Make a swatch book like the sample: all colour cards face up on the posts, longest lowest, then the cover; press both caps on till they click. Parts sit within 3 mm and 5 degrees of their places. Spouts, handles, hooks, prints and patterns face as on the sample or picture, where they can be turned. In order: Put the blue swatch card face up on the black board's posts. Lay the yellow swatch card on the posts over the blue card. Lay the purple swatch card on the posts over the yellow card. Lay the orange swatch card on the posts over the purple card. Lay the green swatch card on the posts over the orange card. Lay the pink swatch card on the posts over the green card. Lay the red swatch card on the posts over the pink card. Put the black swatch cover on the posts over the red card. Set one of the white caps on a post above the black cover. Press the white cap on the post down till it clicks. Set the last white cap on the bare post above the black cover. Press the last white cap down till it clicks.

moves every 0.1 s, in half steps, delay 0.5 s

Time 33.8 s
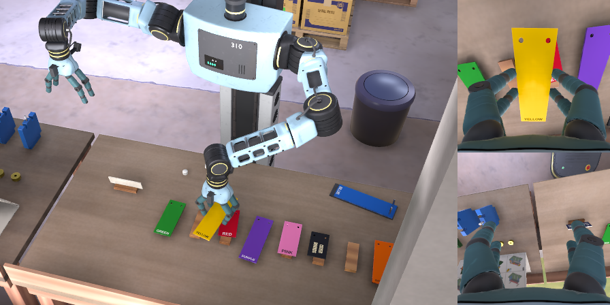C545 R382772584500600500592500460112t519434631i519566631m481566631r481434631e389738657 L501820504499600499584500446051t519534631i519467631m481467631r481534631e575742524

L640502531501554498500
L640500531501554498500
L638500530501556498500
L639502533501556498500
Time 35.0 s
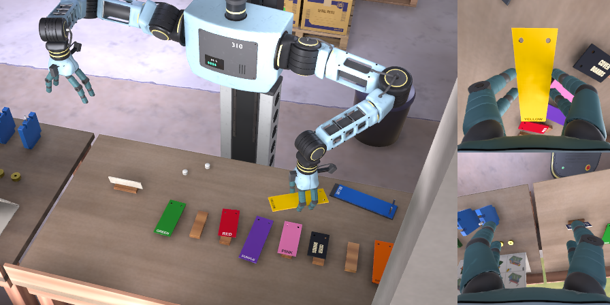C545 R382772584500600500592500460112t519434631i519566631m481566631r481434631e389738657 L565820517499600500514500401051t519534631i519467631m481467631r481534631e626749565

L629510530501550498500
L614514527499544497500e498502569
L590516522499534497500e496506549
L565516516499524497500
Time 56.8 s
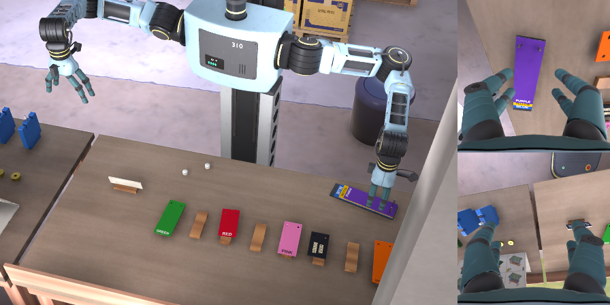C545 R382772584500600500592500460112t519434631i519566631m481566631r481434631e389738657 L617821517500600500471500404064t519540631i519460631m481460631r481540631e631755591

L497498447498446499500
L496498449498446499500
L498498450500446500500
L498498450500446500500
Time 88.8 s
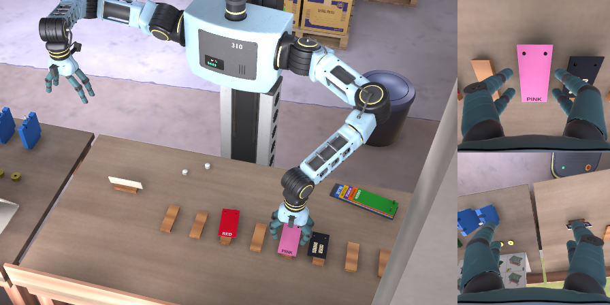C545 R382772584500600500592500460112t519434631i519566631m481566631r481434631e389738657 L549829489500600500596500474063t519540631i519460631m481460631r481540631e603745536

Lt500500499i500501500m500501500r500499500
L501502503t500499500
Lt500495500i500504500m500504500r500496500
Lt500497500
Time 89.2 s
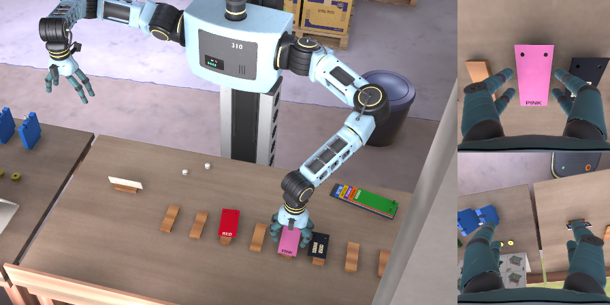C545 R382772584500600500592500460112t519434631i519566631m481566631r481434631e389738657 L549832489500600500596500474061t519539631i519462631m481462631r481538631e602746535

Lt500496500
L502498501500498500500i500503500m500503500r500497500
hold
Li500503500m500503500
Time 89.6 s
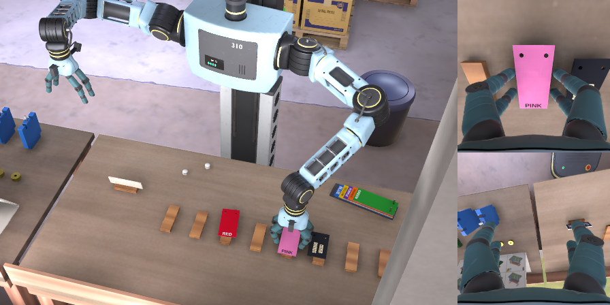C545 R382772584500600500592500460112t519434631i519566631m481566631r481434631e389738657 L550833489500600500596500474057t519537631i519464631m481464631r481536631e602746535

hold
hold
L501490503
L501478503
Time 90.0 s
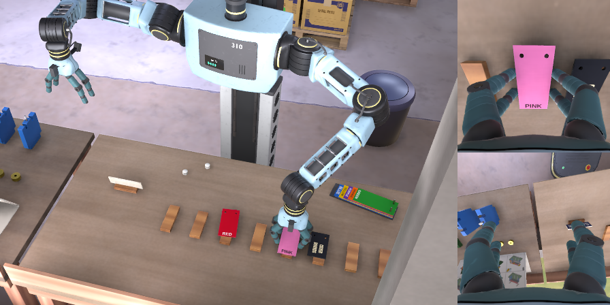C545 R382772584500600500592500460112t519434631i519566631m481566631r481434631e389738657 L550834489500600500597500474051t519534631i519466631m481466631r481534631e602746535

L502460504500502500500
L507448504500506500500
L515442509500512500500
L526444516500520500500
L539456521500530500500
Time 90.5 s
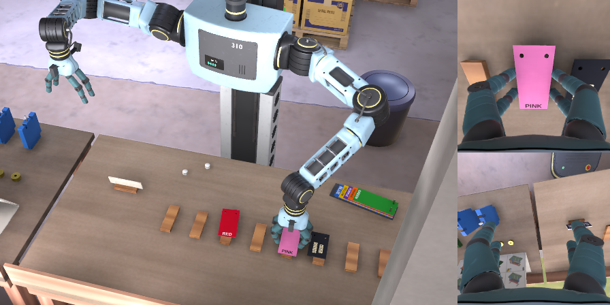C545 R382772584500600500592500460112t519434631i519566631m481566631r481434631e389738657 L550833489500600500597500474051t519534631i519466631m481466631r481534631e602746536

L549472527500538500500
L557484533500546500500
L564494537500550500500
L568498539500552500500
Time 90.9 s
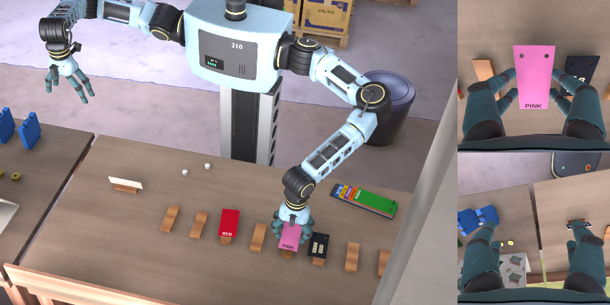C545 R382772584500600500592500460112t519434631i519566631m481566631r481434631e389738657 L551825490500600500596500471051t519534631i519466631m481466631r481534631e606744538

L568500539501554498500
L568500539501554498500
L569500537501554498500
L568498539500554500500
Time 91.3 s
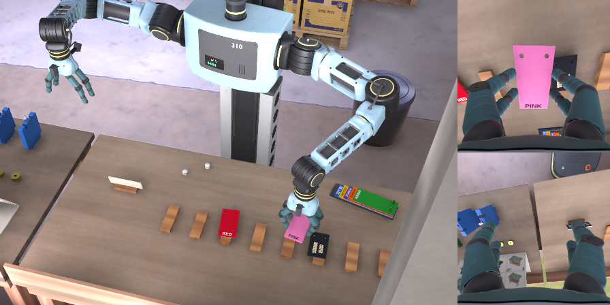C545 R382772584500600500592500460112t519434631i519566631m481566631r481434631e389738657 L558821494499600500588500452051t519534631i519466631m481466631r481534631e613744545

L569498540500554500500
L568498539500554500500
L568500539500554500500
L568500539501554498500e524522568
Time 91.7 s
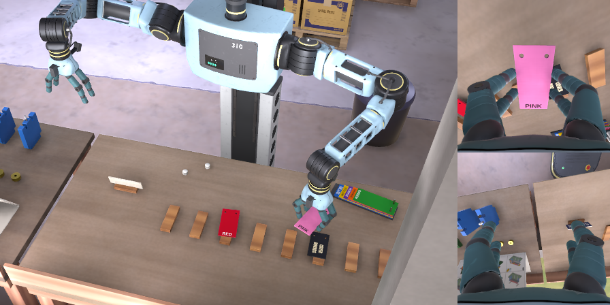C545 R382772584500600500592500460112t519434631i519566631m481566631r481434631e389738657 L568821499500600500571500429051t519534631i519466631m481466631r481534631e620747554

L568500539501554498500
L568500539500554500500
L568500539500554500500
L568500539500554500500
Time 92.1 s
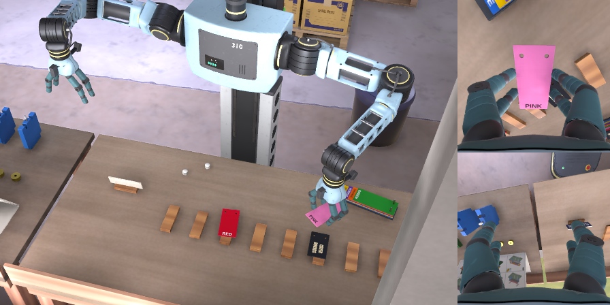C545 R382772584500600500592500460112t519434631i519566631m481566631r481434631e389738657 L579821505499600500548500412051t519534631i519466631m481466631r481534631e626749565

L569500540501554498500
L568500539499554497500
L568500539499554497500e504510563
L569502537500554500500e502510562
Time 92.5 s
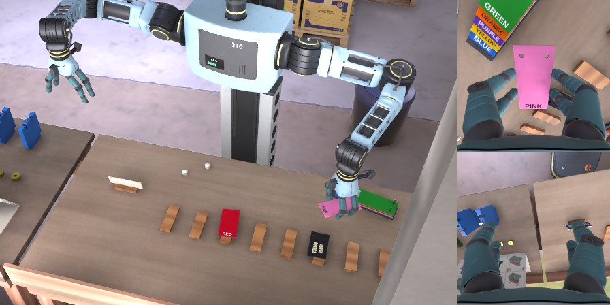C545 R382772584500600500592500460112t519434631i519566631m481566631r481434631e389738657 L590821510499600500520500402051t519534631i519466631m481466631r481534631e629753576

L568504539500552500500e500508558
L563510536500548500500e499502551
L553512532500544500500e498502541
L543516526500534500500
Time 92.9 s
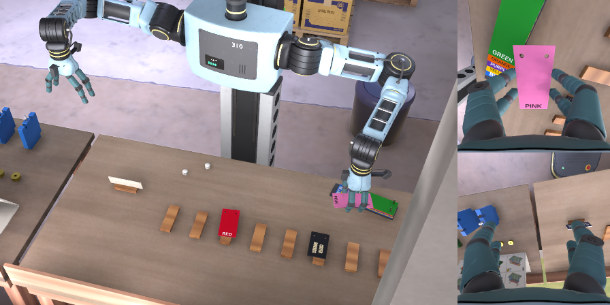C545 R382772584500600500592500460112t519434631i519566631m481566631r481434631e389738657 L600821516500600500492500400051t519534631i519466631m481466631r481534631e631754586

L531516519500526500500
L521514512
L510510506501508498500
L505506503
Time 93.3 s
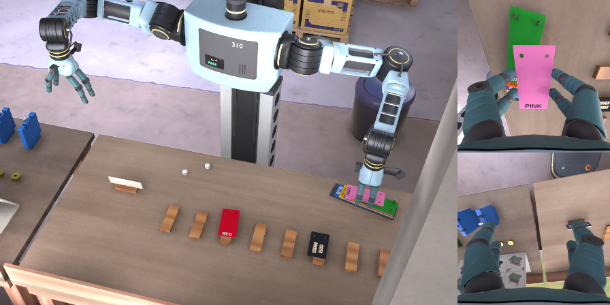C545 R382772584500600500592500460112t519434631i519566631m481566631r481434631e389738657 L610822521499600500465500406051t519534631i519466631m481466631r481534631e631755595

hold
hold
hold
hold
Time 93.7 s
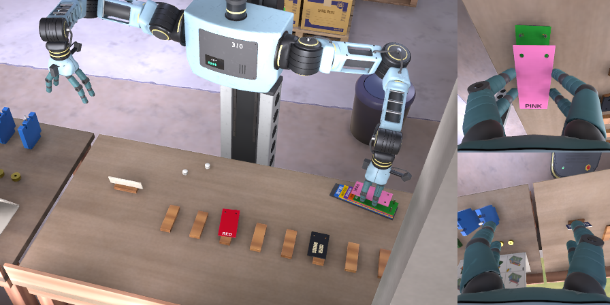C545 R382772584500600500592500460112t519434631i519566631m481566631r481434631e389738657 L615824524499600500452500412051t519534631i519466631m481466631r481534631e631755597

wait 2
L507500497
L516500493
L523500488
L526500488
L521502492
L515504495
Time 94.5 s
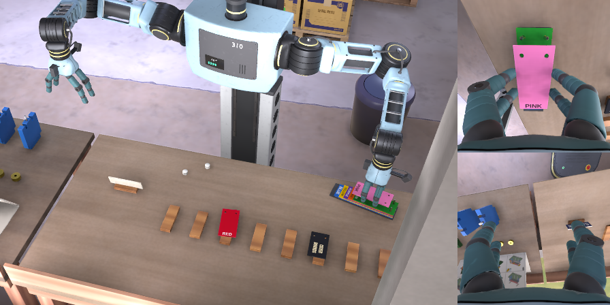C545 R382772584500600500592500460112t519434631i519566631m481566631r481434631e389738657 L616825524500600501452500412051t519534631i519466631m481466631r481534631e631755597

L508508498
L504510500
L502512501
L501510503
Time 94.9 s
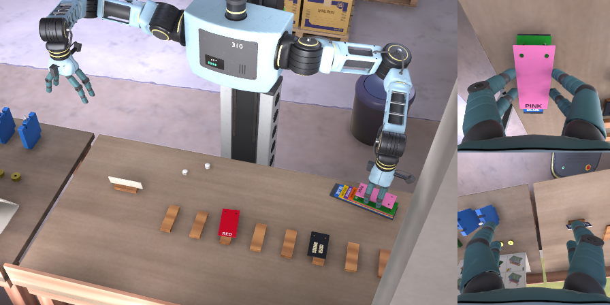C545 R382772584500600500592500460112t519434631i519566631m481566631r481434631e389738657 L619825522500600501452500412051t519534631i519466631m481466631r481534631e631754595

L499508502
hold
hold
hold
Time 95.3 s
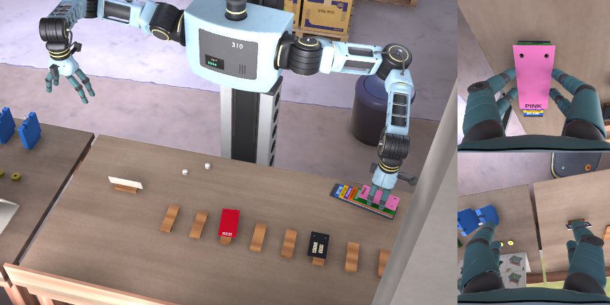C545 R382772584500600500592500460112t519434631i519566631m481566631r481434631e389738657 L620826521500600501452500412051t519534631i519466631m481466631r481534631e631754595

hold
L501504503e499506502
L501510503e499508502
L501514503
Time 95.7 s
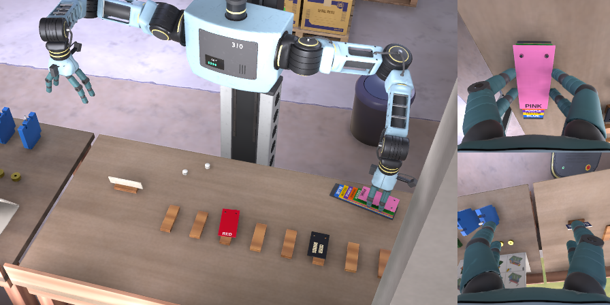C545 R382772584500600500592500460112t519434631i519566631m481566631r481434631e389738657 L620828521500600501452500412051t519534631i519466631m481466631r481534631e631754594

L501514503
L502512501
L500510500t500499500i500502500m500502500
Li500501500m500501500r500499500
Lt500501500i500499500m500499500r500501500
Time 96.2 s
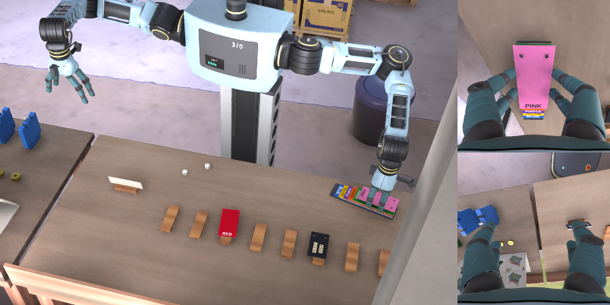C545 R382772584500600500592500460112t519434631i519566631m481566631r481434631e389738657 L620828521500600500452500412051t519534631i519466631m481466631r481534631e631755595

Lt500503500i500497500m500497500r500504500
Lt500505500i500496500m500496500r500505500
Lt500504500i500496500m500496500r500504500
Lr500502500
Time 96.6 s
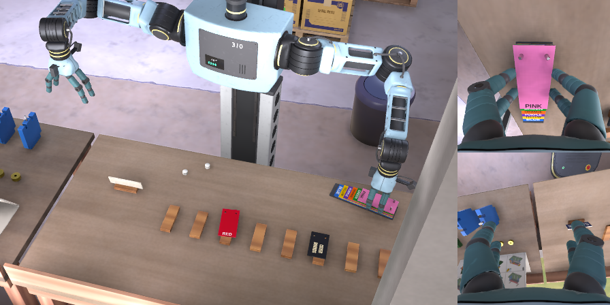C545 R382772584500600500592500460112t519434631i519566631m481566631r481434631e389738657 L620831521500600501452500412051t519534631i519466631m481466631r481534631e631755594

hold
hold
hold
L501492503
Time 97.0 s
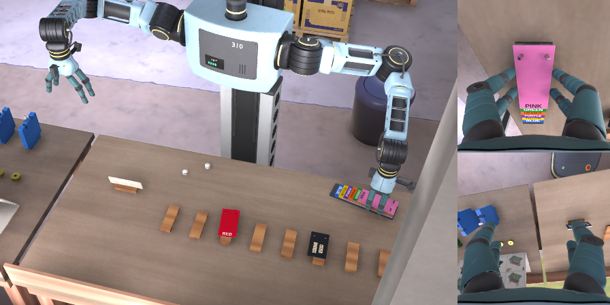C545 R382772584500600500592500460112t519434631i519566631m481566631r481434631e389738657 L620831521500600501452500412058t519537631i519464631m481464631r481537631e631755594

L501482503t500501500i500498500m500498500r500502500
L496468502500498500500
L491458499500496500500
L478454498500488500500t500501500
L461456495500482500500
L440466491500470500500e500502484
L419478486499462502500e500504472
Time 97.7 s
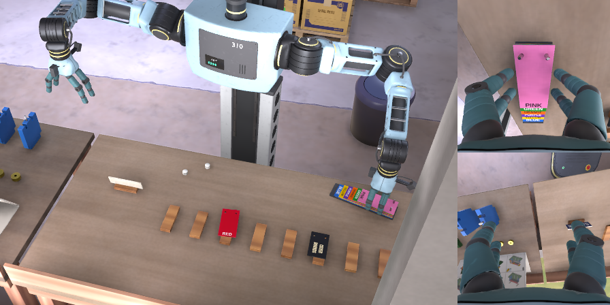C545 R382772584500600500592500460112t519434631i519566631m481566631r481434631e389738657 L620829521500600501452500412062t519539631i519461631m481461631r481539631e631755594

L404488484499454502500e499506460
L397494482500450500500
L394496482500448500500
L391498483500448500500
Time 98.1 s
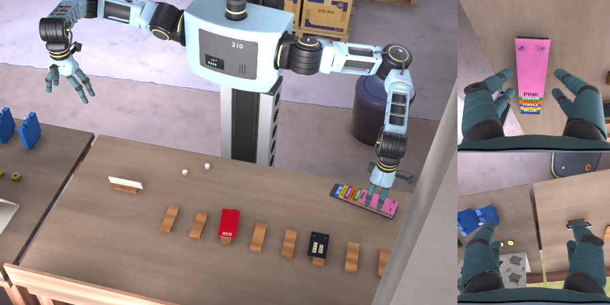C545 R382772584500600500592500460112t519434631i519566631m481566631r481434631e389738657 L616823521500600500457500410064t519540631i519460631m481460631r481540631e631754594

L389500482499448502500
L389500482499448502500
L389500482499446502500
L390498485499446502500
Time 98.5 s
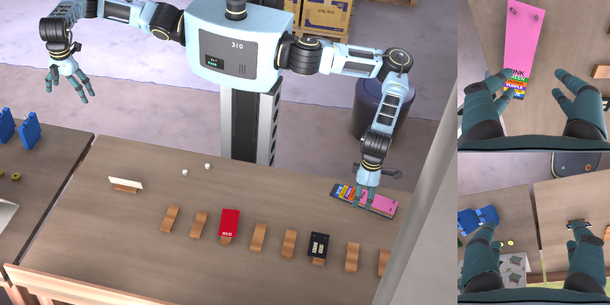C545 R382772584500600500592500460112t519434631i519566631m481566631r481434631e389738657 L602821518500600500480500402064t519540631i519460631m481460631r481540631e631754587

L388498484499446502500
L389498482499446502500
L389500482499446502500
L391500483499446502500
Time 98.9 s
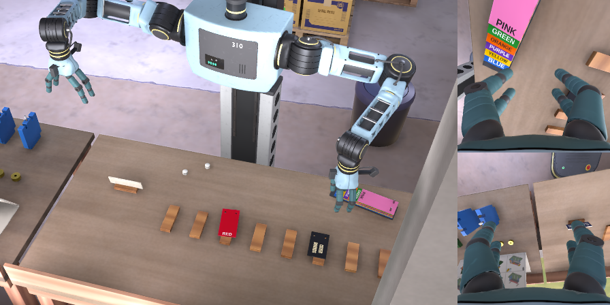C545 R382772584500600500592500460112t519434631i519566631m481566631r481434631e389738657 L585821515500600500508500400064t519540631i519460631m481460631r481540631e629751574

L390500485501446503500
L389498482501446503500e425472408
L389498482499446502500e419470411
L389498482500446500500e415472416
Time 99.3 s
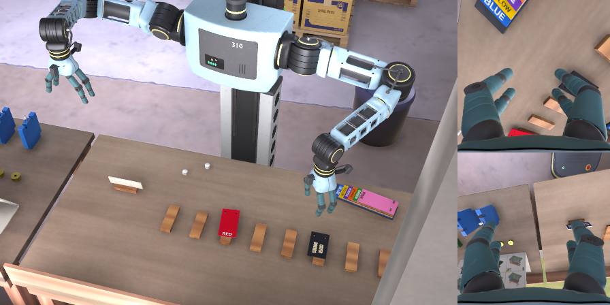C545 R382772584500600500592500460112t519434631i519566631m481566631r481434631e389738657 L568821512501600500536499407064t519540631i519460631m481460631r481540631e623748559

L391498483500446500500e408478423
L391498483499448502500
L391500483499448502500
L391498483499448502500
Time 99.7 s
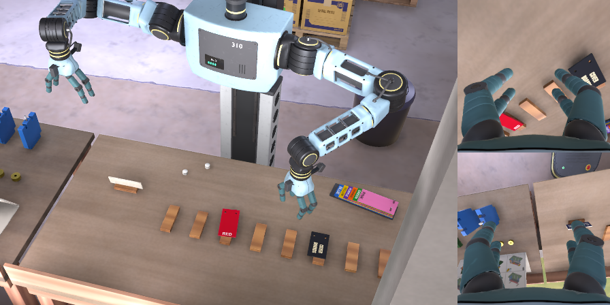C545 R382772584500600500592500460112t519434631i519566631m481566631r481434631e389738657 L550821510500600500561500421064t519540631i519460631m481460631r481540631e612744544

L391504483499446502500
L391510483499448502500
L400520484499452502500
L412526486499458502500
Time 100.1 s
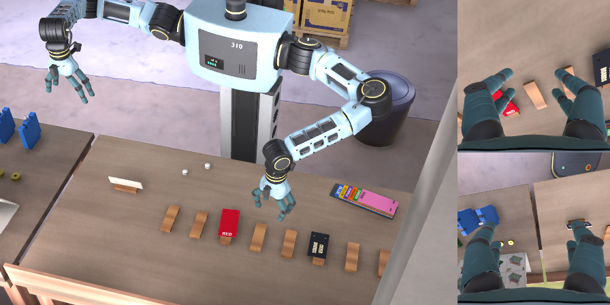C545 R382772584500600500592500460112t519434631i519566631m481566631r481434631e389738657 L533821507501600500581499441064t519540631i519460631m481460631r481540631e598741533

L432532489499466502500
L453532493499476502500
L473528495499484502500
L488522497
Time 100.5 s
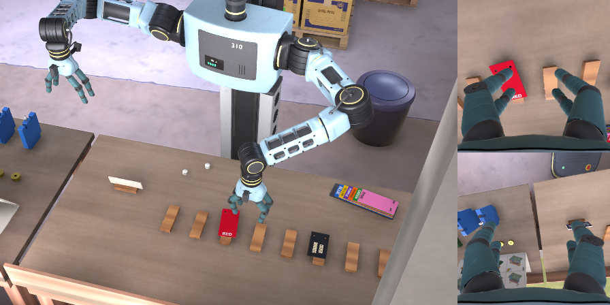C545 R382772584500600500592500460112t519434631i519566631m481566631r481434631e389738657 L516822504501600500594499466064t519540631i519460631m481460631r481540631e582741526

L497514498
hold
hold
hold
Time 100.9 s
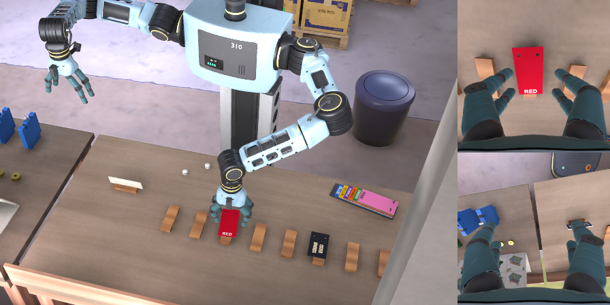C545 R382772584500600500592500460112t519434631i519566631m481566631r481434631e389738657 L505826502501600500599499483064t519540631i519460631m481460631r481540631e572744524

hold
hold
hold
L503500502
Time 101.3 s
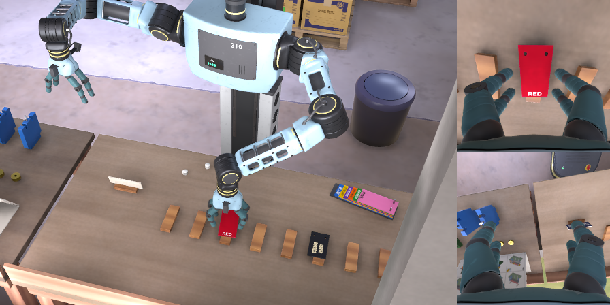C545 R382772584500600500592500460112t519434631i519566631m481566631r481434631e389738657 L504829502501600500599499486064t519540631i519460631m481460631r481540631e571745524

hold
hold
L503498502
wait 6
L505506499
L507512497
L507518497
L504520498i500501500m500501500r500499500
L503518499t500498500i500504500m500504500r500496500
L502516501t500497500i500503500m500503500r500497500
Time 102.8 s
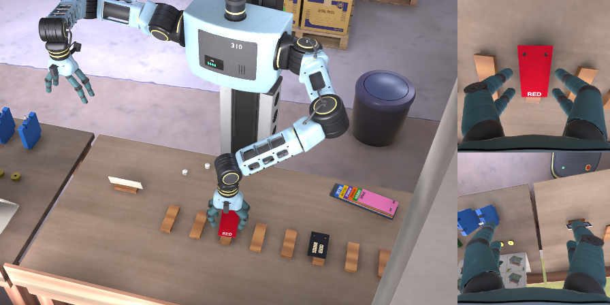C545 R382772584500600500592500460112t519434631i519566631m481566631r481434631e389738657 L504829502501600500599499486064t519540631i519460631m481460631r481540631e572745524

Li500504500m500504500r500497500
Lt500499500i500501500m500501500r500499500
L502502501
Lt500495500i500504500m500504500r500495500
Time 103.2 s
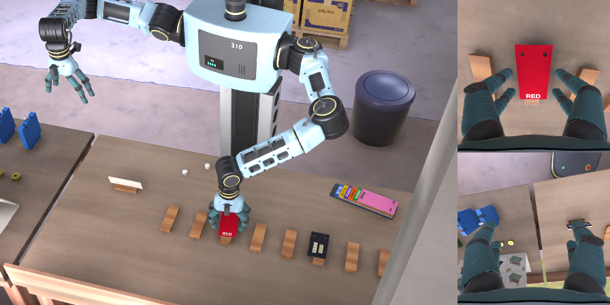C545 R382772584500600500592500460112t519434631i519566631m481566631r481434631e389738657 L505832502501600500599499486064t519540631i519460631m481460631r481540631e571746524

Lt500497500r500496500
Lt500496500r500496500
Li500504500m500504500r500496500
hold
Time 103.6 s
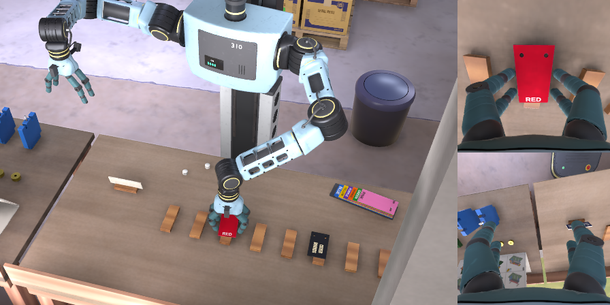C545 R382772584500600500592500460112t519434631i519566631m481566631r481434631e389738657 L504833502501600500599499486058t519537631i519464631m481464631r481537631e571747524

Lr500497499
hold
hold
L503490502
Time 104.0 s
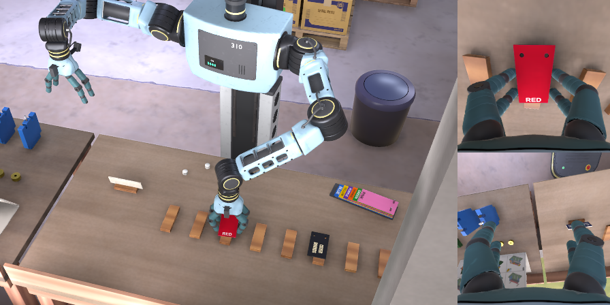C545 R382772584500600500592500460112t519434631i519566631m481566631r481434631e389738657 L504833502501600500599499486052t519534631i519466631m481466631r481534631e571747524

L503478502
L506462501500502500500
L512448503500506500500
L525442506500512500500e529468506
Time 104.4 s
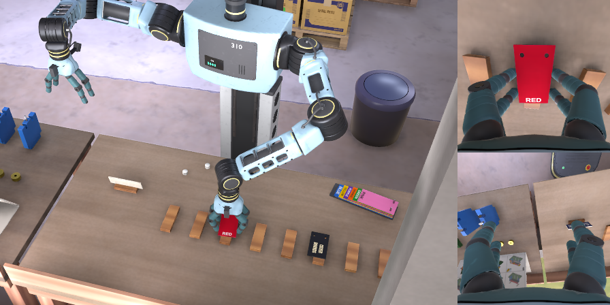C545 R382772584500600500592500460112t519434631i519566631m481566631r481434631e389738657 L504833502501600500599499486051t519534631i519467631m481467631r481534631e571747524

L539442509500520500500
L560456513500530500500
L578472517500538500500
L592486521500544500500
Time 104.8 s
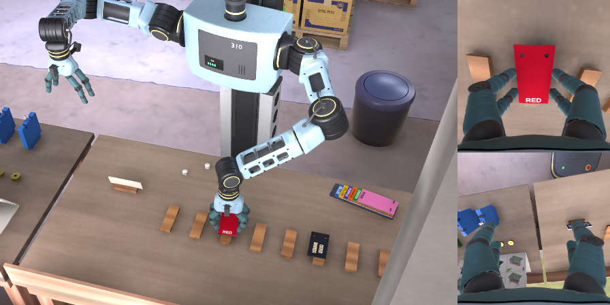C545 R382772584500600500592500460112t519434631i519566631m481566631r481434631e389738657 L505830502501600500599499485051t519534631i519467631m481467631r481534631e572745524

L601494522500550500500
L605498524500552500500
L607498525500552500500
L607500525501552498500
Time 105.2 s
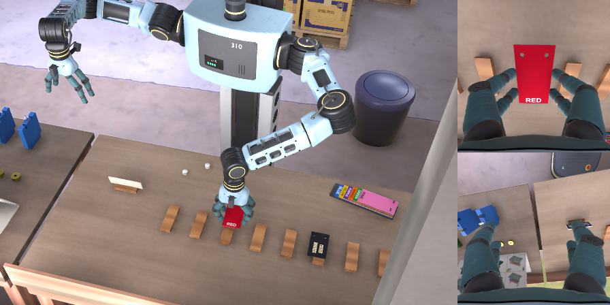C545 R382772584500600500592500460112t519434631i519566631m481566631r481434631e389738657 L511822503500600500597500474051t519534631i519467631m481467631r481534631e581741526

L608500526501552498500
L608500523501554498500
L608500523501554498500
L607500525501554498500
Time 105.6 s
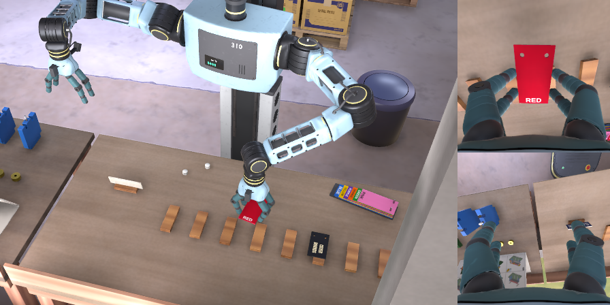C545 R382772584500600500592500460112t519434631i519566631m481566631r481434631e389738657 L526821506500600499587500450051t519534631i519467631m481467631r481534631e596741532

L607500525501552498500
L607500525501552498500
L607500525500552500500
L607500525500554500500
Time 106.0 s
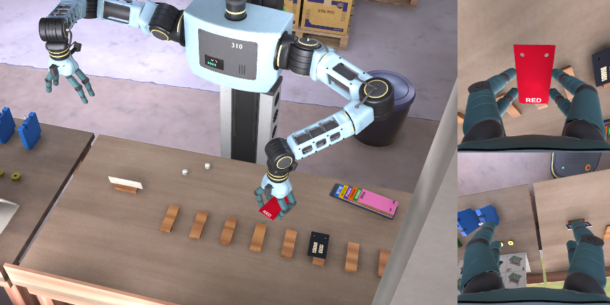C545 R382772584500600500592500460112t519434631i519566631m481566631r481434631e389738657 L542821509500600499569500428051t519534631i519467631m481467631r481534631e610743542

L607500525500554500500
L607500525501554498500e538530600
L607500525499554497500
L607500525499552497500
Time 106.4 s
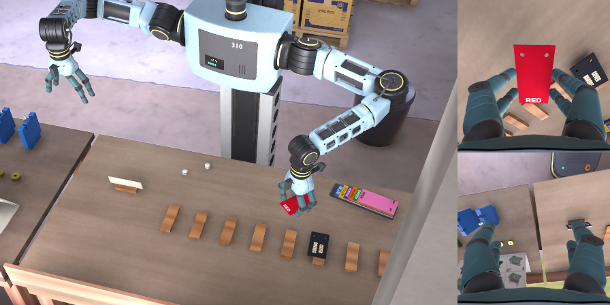C545 R382772584500600500592500460112t519434631i519566631m481566631r481434631e389738657 L559821512500600500546500411051t519534631i519467631m481467631r481534631e622747556

L607500525501552498500
L607498525501552498500
L607500525501554498500e506516579
L607502525501554498500
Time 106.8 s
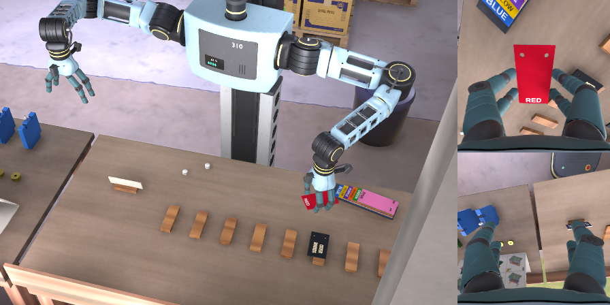C545 R382772584500600500592500460112t519434631i519566631m481566631r481434631e389738657 L575821516499600500519500402051t519534631i519467631m481467631r481534631e628752572

L605504524498554499500
L596510523500548500500
L585514521498542499500
L567516517501534498500
